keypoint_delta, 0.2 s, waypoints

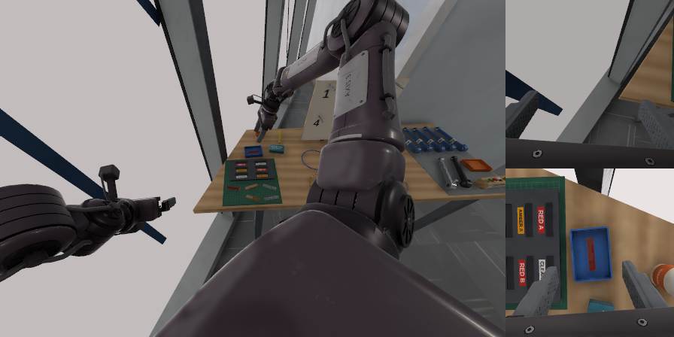R 24 490 620, -34 94 -5, -12 0 99, 69. L -286 422 228, -16 78 61, 98 6 18, 110. Camera 605, 0 76 65, 100 0 0

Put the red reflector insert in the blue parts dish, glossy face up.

done
